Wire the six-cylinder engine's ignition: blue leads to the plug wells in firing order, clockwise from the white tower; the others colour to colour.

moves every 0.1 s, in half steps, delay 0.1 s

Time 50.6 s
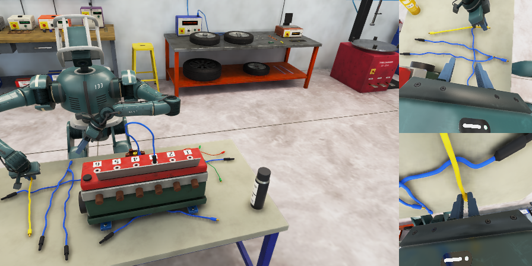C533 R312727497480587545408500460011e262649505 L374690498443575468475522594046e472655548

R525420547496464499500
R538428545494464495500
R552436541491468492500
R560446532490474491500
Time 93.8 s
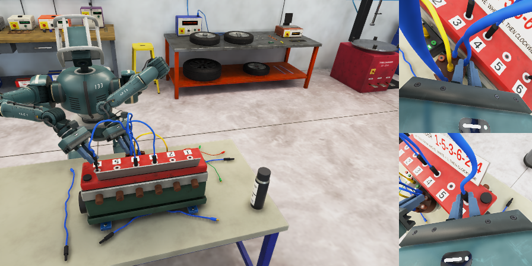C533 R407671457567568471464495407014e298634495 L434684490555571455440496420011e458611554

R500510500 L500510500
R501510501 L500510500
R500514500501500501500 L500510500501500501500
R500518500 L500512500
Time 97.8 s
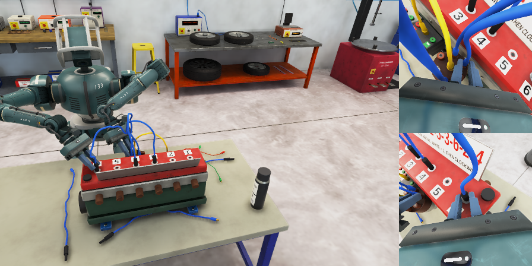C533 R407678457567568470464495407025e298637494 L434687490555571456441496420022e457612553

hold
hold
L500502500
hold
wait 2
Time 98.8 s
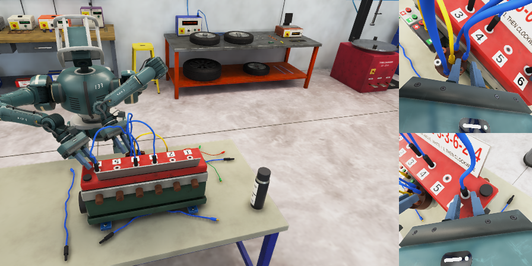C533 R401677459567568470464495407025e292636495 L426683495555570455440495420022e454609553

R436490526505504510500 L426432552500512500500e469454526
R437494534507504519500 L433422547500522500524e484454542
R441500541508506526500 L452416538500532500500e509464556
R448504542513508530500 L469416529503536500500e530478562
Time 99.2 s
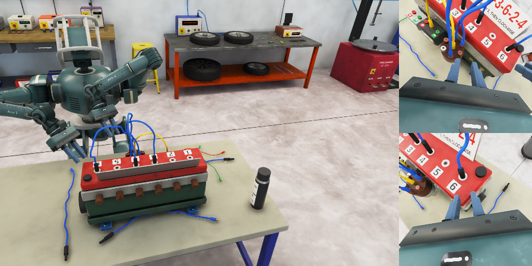C533 R389675466558576471461495408025e284632498 L413667505548570447429495430034e451600561

R458506540514510532500 L481420518503540500500e546492563
R464508540514510532500 L488428513503540500500e550502558
R468510538514510532500 L492436509501540501500e552510553
R469512537516510530521 L493442507504540501500
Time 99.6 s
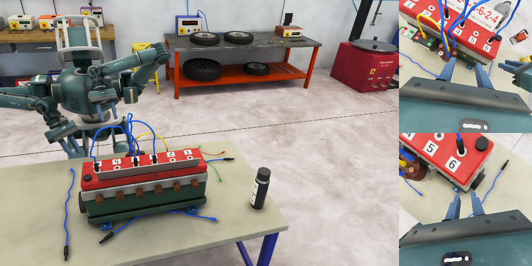C533 R381676474538589476456495411025e286626500 L409652509531571437412496453046e460600573

R469516534514510529500 L493448505504540501500
R469520534516510528500 L496452502506540500500
R471522536514508526500e521484503 L497458500507542501500
R472524534515508525500 L497464500507542501500
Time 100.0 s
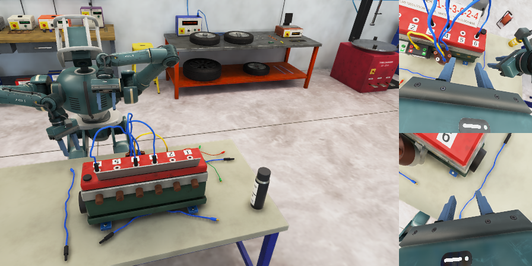C533 R375680482518597485450496413046e290623500 L408641509511574434402496480046e469605579

R473526533515508525500 L497470497507540501500
R473528533515508525500 L498474496508540500500
R473530533515508522500 L500478494510540498500
R475532534515508522500 L500482497510540498500
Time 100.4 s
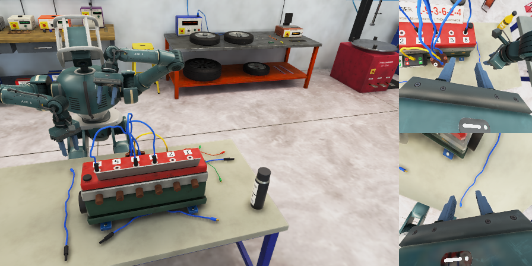C533 R369686489501600495446497416046e294622500 L408635509491578438400496509046e475611580

R473534533515508522500 L501494499508540497500e516522501
R474536535517510523500 L504508501506540497500
R471540538518510525500e524508495 L505526507504540498500
R470546540520510526500 L505544510503540500500
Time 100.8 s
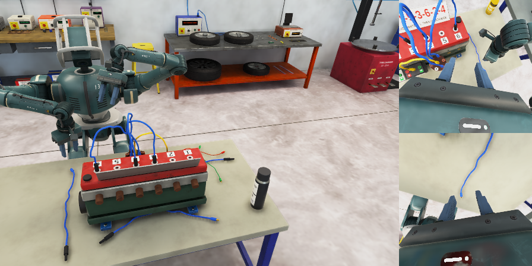C533 R364693496485599508441498419046e299624498 L409637509476581446407497537046e479617580

R468550541521510527500 L507570517501540499500
R468552544524512527500 L508592521497538500500
R471550541523512526500 L508608526496534502500e537570536
R475546537521510522500 L508612526494528503500e534566546
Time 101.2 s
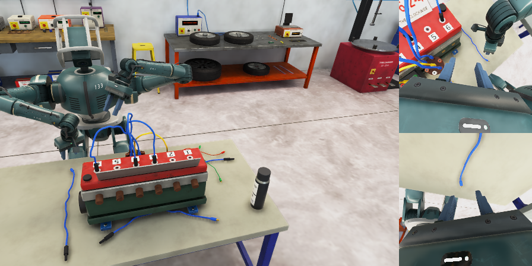C533 R357704505468591525435499424046e304630496 L410654513462580453420497560046e487631585

R476542532518508519500 L507612528494524503500
R478540531516508518500 L507614528493522505500
R479540529515508516500 L507614531493520505500
R482540529516508515500 L507612531495522506500
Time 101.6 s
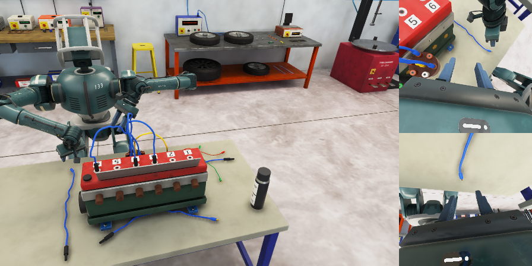C533 R353713512459583539431499428046e306637493 L412678519452576456431498572046e492645595

R482542529516508515500 L504610531495524506500
R482542526516508515500 L505608534495528506500
R484542523513506512500e515536495 L501596538496534504500
R490540518510504509500e511528497 L496576537497538503500
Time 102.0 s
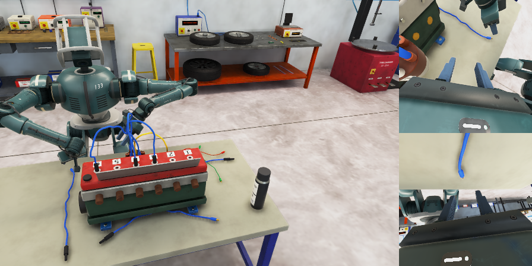C533 R349721517454573550427500432046e309645492 L413700526441572464447498585046e493655603

R495532509506502505500e513524498 L492546533499536501500
R497524503e504516498 L493522529499532499500
R500516500e503506500 L494508522500526497500
R500512500 L495504514501518499500
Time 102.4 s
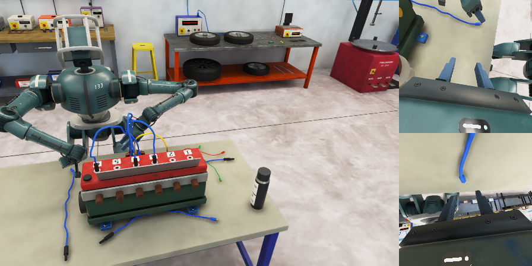C533 R348727519452571552426500432046e310649492 L411707532434572478468499595046e493656603

L497502506500510500500
hold
hold
R501506499496500496479
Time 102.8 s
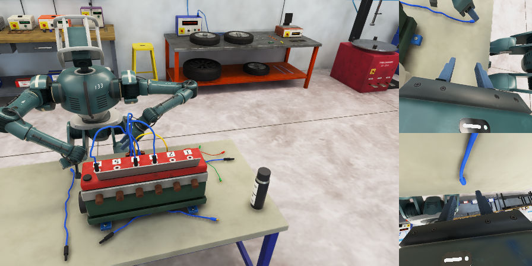C533 R348728519452571552426500432046e311649492 L411707533433572481472499596046e493656602

R503514497493500493500
R503524497490500491500
R501532499491500492500
R500532500494500495500
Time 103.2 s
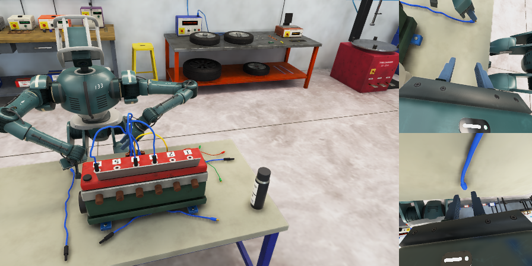C533 R349732518456576548427500432025e310650491 L411707533433572481472499596046e493656602

R500530500
R500522497
R500514500
R500506500
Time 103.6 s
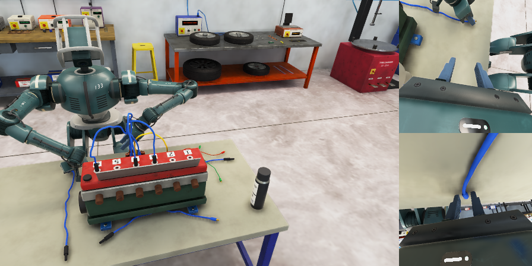C533 R349737518457577547426500432025e310653491 L411707533433572481472499596046e493656602

hold
hold
R500500500500500500475
hold
hold
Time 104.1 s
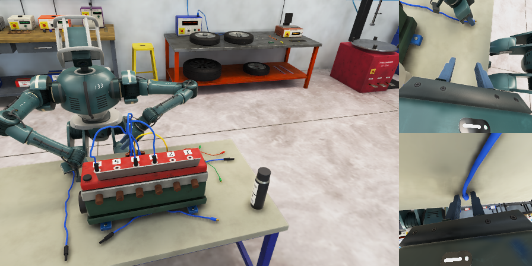C533 R349737518457577547427500432016e310653491 L411707533433572481472499596046e493656602

hold
hold
hold
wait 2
R499478499
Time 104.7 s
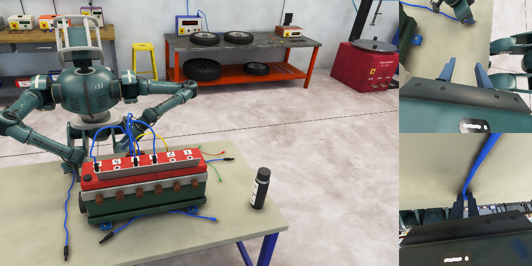C533 R349737518457577547427500432011e310653491 L411707533433572481472499596046e493656602

R496458496499498499500
R479450484496492496500e473456503
R460454467494482495500e461450505
R439456451492474490500
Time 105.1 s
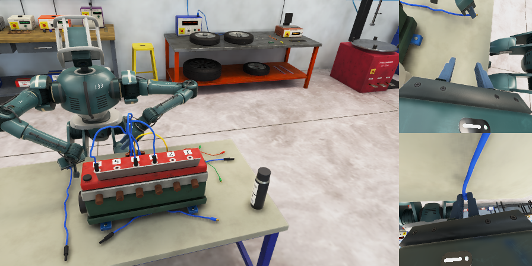C533 R345728515456580542431500428011e305645492 L411707533433572481472499596046e493657602

R427456440489468488500
R423460436489466485500
R423460436489466485500e409460526
R429460441491466483500e410464532
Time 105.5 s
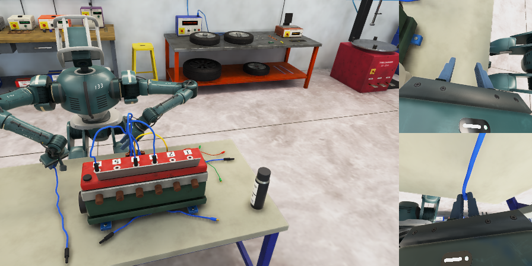C533 R329720502457587526449500414011e287637496 L411707533433572481472499596046e493656602

R438456447491466483500
R452452457492466482500
R466444466492466479500
R482436478493466478500
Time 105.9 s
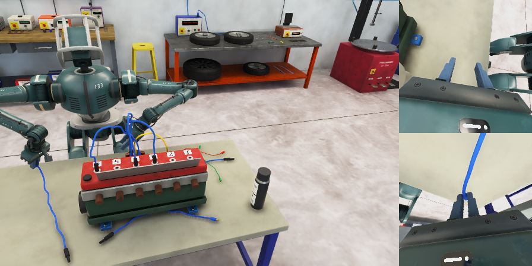C533 R318709493465593510472500404011e269632504 L411707533433572481472499596046e493656602

R495430488496468478500
R511424499497470476500e458482538
R525416509497470476500
R539410522499470475500
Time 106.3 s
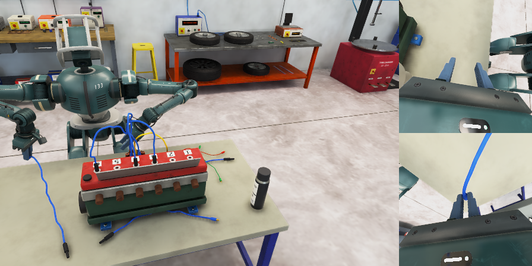C533 R320693492480598501494500400011e259629513 L411707533433572481472499596046e493656602

R548408530502472474500
R557408535503474476500
R561408536503474476500e512468511
R564410536506472476500e517466508
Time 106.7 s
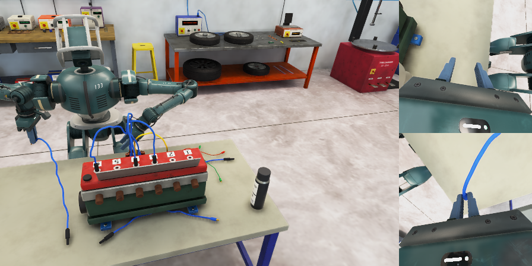C533 R331674499498600499514500401011e259623516 L411707533433572481472499596046e493656602

R567410536506472476500e521468503
R571416532507470477500e531470496 L500500500
R574424526509468478500e539474489
R571442513508468483500e546480482
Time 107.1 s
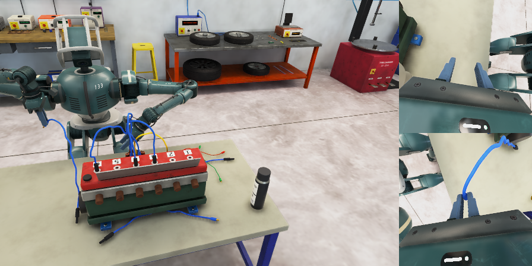C533 R346656505514599505535500406011e266617515 L411707533433572481472499596046e493656602

R568460505506468487500e550486478
R561474498505472488500e548490479
R552480496505476491500
R538484497503482494500
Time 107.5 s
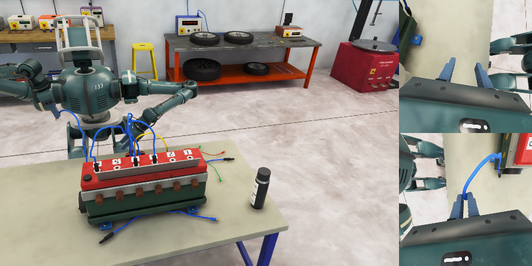C533 R358650505520597513554500416011e276614511 L411707533433572481472499596046e493656602

R525490499501486496500
R514494499
R506498500501498499500
hold
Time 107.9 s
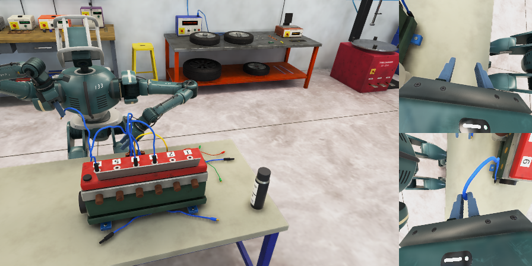C533 R362648505521597515559500419011e279614509 L411707533433572481472499596046e493656602

R500500500
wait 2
R500510500
R500520500
R500522500
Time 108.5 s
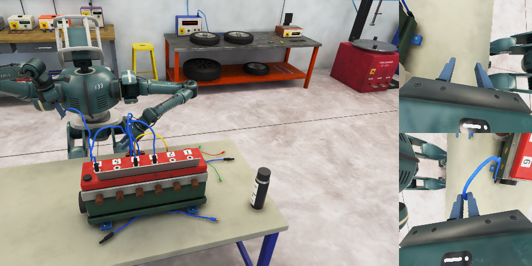C533 R362650505521597515559500419011e279615509 L411707533433572481472499596046e493656602

R500516500
R500510500
hold
R500502500
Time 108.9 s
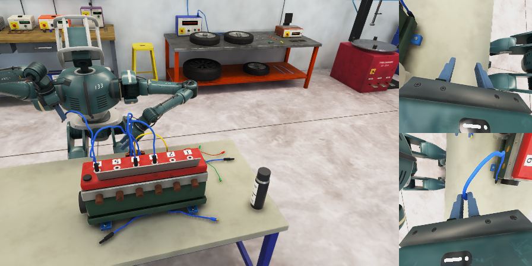C533 R362653505521597515559500419011e278616508 L411707533433572481472499596046e493656602

hold
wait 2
R499510499
R500518500
R500522500
